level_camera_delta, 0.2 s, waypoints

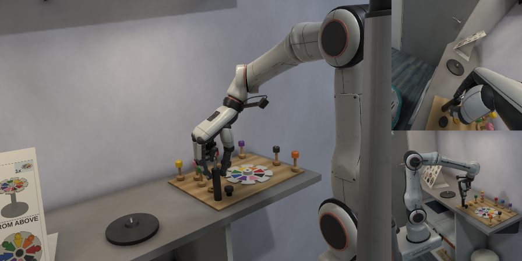R 25 370 896, 1 100 0, -95 1 -31, 8, tips 21 45 177, 22 89 179, 9 61 105, -14 57 94, -30 56 85. Base. Camera 469, -2 26 97, 100 10 0

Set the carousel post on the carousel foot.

R500500500500500500492t501509497i501492497m500500496r500500496l500500496 B500500500
